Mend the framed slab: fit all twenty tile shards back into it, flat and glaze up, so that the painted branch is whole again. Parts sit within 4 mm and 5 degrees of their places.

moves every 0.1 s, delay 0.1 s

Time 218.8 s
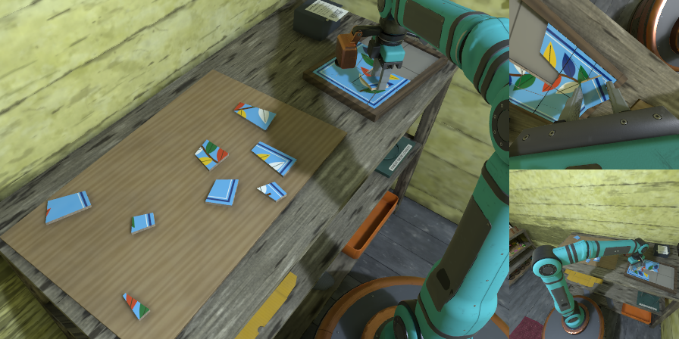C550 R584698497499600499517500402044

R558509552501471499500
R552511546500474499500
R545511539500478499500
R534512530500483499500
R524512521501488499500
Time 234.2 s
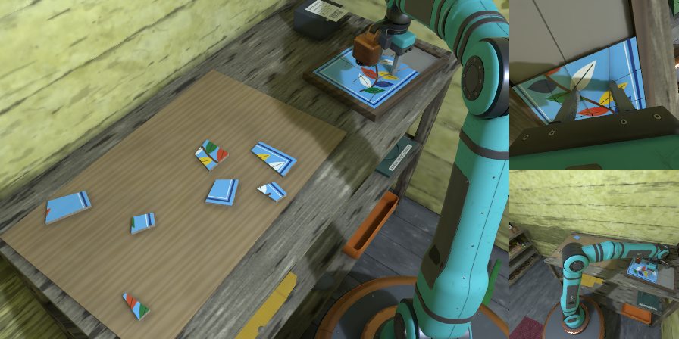C550 R594709525500600500560500420058

hold
R500495498
R500489498
R500484499
R500481499
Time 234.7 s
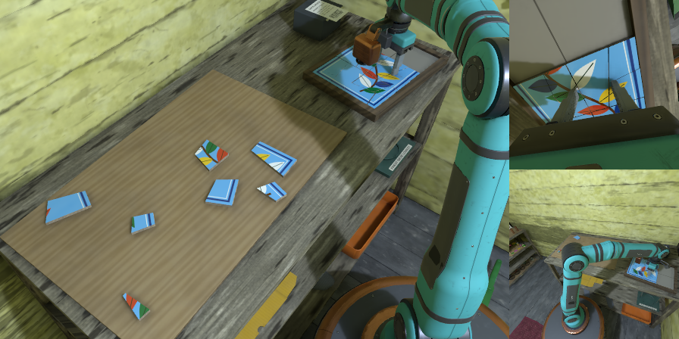C550 R594707525500600500560500420061

R500483499
hold
hold
hold
hold
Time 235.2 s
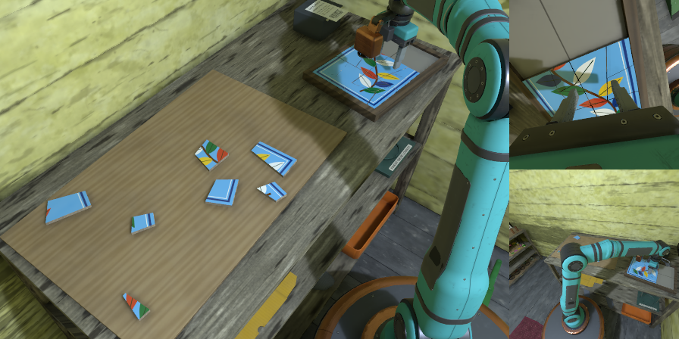C550 R594703525500600500560500420061

R499495498500500500524
R496491495500501500500
R490487489500502500500
R483485482501503500500
R473484472501505500500
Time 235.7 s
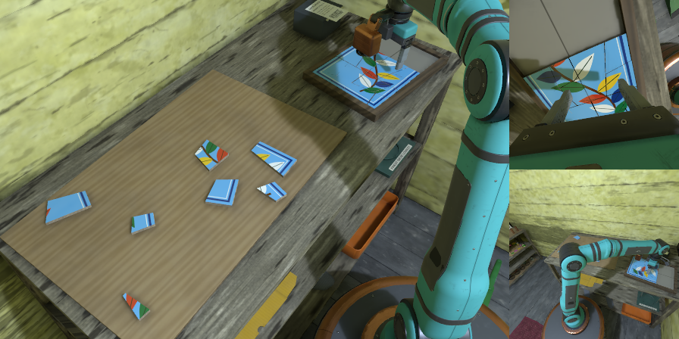C550 R592700524500600500559500419085

R463484463500507500500
R454486455500508500500
R449488449500509500500
R445490445500510500500
R444491443500510501500
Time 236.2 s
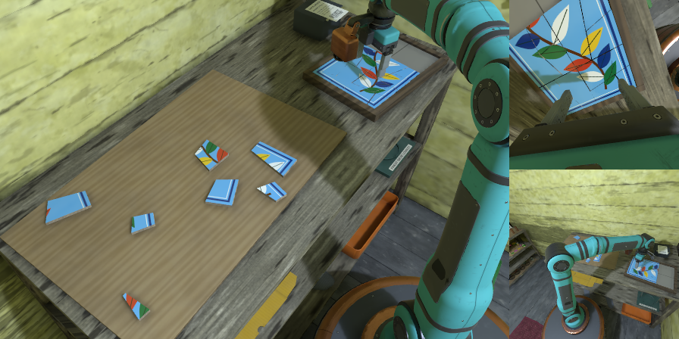C550 R575695507501600500550500414085

R442493442500510501500
R442494442499510501500
R442496441499511501500
R442497442499511501500
R442498442500511501500
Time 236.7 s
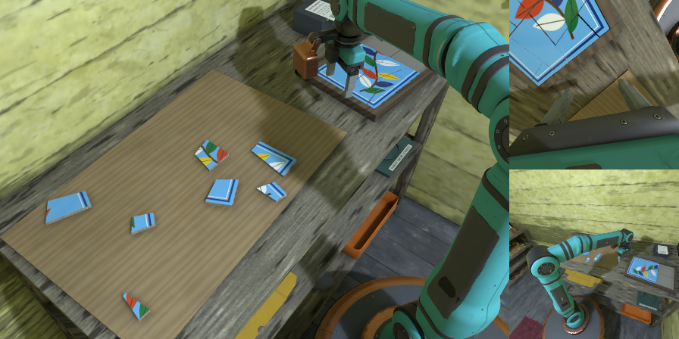C550 R551693483500600500536500407085

R441499442500510501500
R441499442500510501500
R441501441499510501500
R442501442499510501500
R442503442499511501500
